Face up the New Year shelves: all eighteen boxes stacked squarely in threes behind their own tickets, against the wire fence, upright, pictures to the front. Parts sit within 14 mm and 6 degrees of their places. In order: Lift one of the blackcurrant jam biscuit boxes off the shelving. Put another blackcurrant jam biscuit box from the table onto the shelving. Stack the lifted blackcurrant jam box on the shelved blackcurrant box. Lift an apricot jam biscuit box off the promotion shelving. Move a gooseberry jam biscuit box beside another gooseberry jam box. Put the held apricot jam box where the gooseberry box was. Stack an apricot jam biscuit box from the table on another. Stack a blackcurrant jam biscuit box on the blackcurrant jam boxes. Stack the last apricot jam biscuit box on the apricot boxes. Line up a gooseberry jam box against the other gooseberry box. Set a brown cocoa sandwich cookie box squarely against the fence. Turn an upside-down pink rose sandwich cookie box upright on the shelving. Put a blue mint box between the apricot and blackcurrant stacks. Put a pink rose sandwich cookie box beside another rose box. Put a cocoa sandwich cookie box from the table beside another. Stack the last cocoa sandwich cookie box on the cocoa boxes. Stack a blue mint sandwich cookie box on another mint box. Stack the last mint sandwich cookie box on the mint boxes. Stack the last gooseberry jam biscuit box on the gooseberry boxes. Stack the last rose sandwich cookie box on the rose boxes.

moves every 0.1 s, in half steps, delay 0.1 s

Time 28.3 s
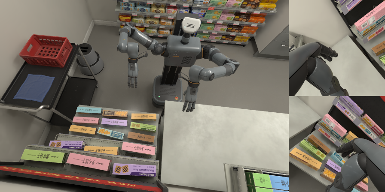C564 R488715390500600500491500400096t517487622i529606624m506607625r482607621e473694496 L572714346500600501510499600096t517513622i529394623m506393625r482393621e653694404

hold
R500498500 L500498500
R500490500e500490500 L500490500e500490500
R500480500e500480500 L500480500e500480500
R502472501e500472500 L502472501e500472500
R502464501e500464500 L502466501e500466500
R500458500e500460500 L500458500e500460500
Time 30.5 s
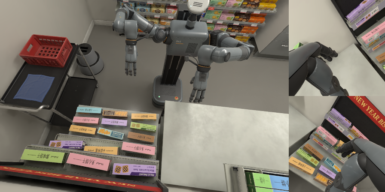C564 R488676390500600500491500400096t517487622i529606624m506607625r482607621e472657495 L572675346500600501510499600096t517513622i529394623m506393625r482393621e652656404

R502460501e501458503 L502460501e500460500
R500460500e500460500 L502460501e500460500
R500460500e500460500 L500460500e500460500
R500460500e500460500 L500460500e500460500
R500460500e500460500 L500460500e500460500
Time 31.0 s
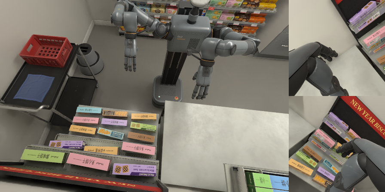C564 R488665390500600500491500400096t517487622i529606624m506607625r482607621e472646495 L572664346500600501509499600096t517513622i529394623m506393625r482393621e652645404

R500458500e500460500 L500458500e500460500
R502460501e500460500 L500460500e500460500
R502460501e499460502 L502460501e500460500
R500460500e499458502 L502460501e502460501
R500464500e501456503 L500464500e503460499
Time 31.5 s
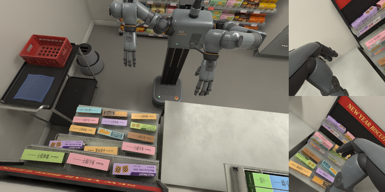C564 R488654390500600500491500400096t517487622i529606624m506607625r482607621e472636495 L572654346500600501510499600096t517513622i529394623m506393625r482393621e652635404

R499472502e503456508 L500472500e503464497
R499482502e502470505 L500482500e503476499
R500490500e502488501
L500498500
hold
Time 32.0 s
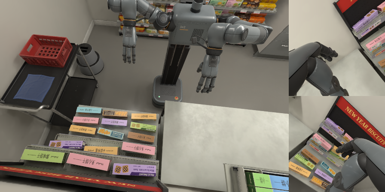C564 R488648390500600500491500400096t517487622i529606624m506607625r482607621e473627496 L572647346500600501510499600096t517513622i529394623m506393625r482393621e653627404

hold
hold
hold
hold
L497502501500502504500
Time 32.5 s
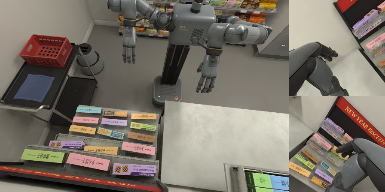C564 R488648390500600500491500400096t517487622i529606623m506607625r482607621e473627496 L572647346500600501510499600096t517513622i529394623m506393625r482393621e653627404

L491508501502504510500
L487514501506504518500
L481516503507506525500e520514498
L475516507509506530500e526514500
L471514512511506537500e529524497
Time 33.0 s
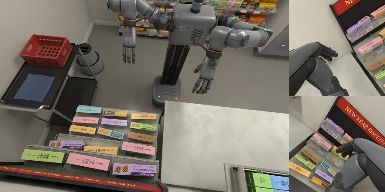C564 R488648390501600500491500400096t517487622i529606623m506607625r482607621e473627496 L568650347486599505514497599096t517513622i529394623m506393625r482393621e656630403

L464514518515506547500e536534496
L460508522520504556500e540538497
L453496530526500563500e538546496
L450482537535498571500e538550498
L448462546546494582500e535554499
